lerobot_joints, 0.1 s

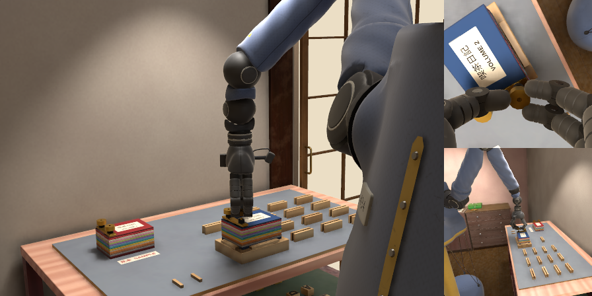R joints 23 137 -61 135 -41 13 21, 243 -689 128, 0 1 -100, 7 100 1, 13, tips 0 -20 158, 15 17 160, -15 16 160. Torso joints 618. Base. Camera 381 585 552, -7 -98 -20, -100 8 -2
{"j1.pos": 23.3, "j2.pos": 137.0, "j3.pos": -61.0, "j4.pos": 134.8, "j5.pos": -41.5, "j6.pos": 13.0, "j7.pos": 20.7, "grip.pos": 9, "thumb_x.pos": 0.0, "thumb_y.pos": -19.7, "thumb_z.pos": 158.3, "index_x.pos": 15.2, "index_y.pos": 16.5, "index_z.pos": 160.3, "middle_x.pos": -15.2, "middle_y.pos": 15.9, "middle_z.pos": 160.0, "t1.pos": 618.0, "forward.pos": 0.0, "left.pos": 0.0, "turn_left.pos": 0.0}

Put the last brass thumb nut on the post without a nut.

{"j1.pos": 23.3, "j2.pos": 136.8, "j3.pos": -61.6, "j4.pos": 134.8, "j5.pos": -41.3, "j6.pos": 12.5, "j7.pos": 20.5, "grip.pos": 0, "thumb_x.pos": 0.0, "thumb_y.pos": -15.4, "thumb_z.pos": 156.9, "index_x.pos": 15.2, "index_y.pos": 11.4, "index_z.pos": 157.5, "middle_x.pos": -15.2, "middle_y.pos": 11.2, "middle_z.pos": 157.0, "t1.pos": 618.0, "forward.pos": 0.0, "left.pos": 0.0, "turn_left.pos": 0.0}
